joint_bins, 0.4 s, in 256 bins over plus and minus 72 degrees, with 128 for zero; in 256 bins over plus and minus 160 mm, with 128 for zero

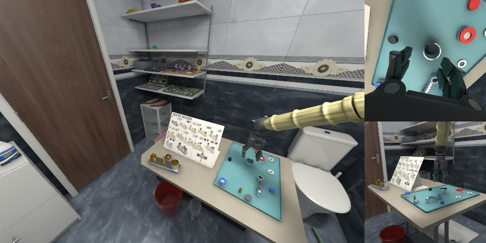R joints 137 44 13 103 -58 -49 45, 711 -449 106, 0 1 -100, -36 -93 -1, 70. Torso joints 630. Base. Camera 140 -2 703, 86 0 -51, 0 -100 0

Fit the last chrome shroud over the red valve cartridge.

124 129 128 124 127 130 125 159 128 128 128 128
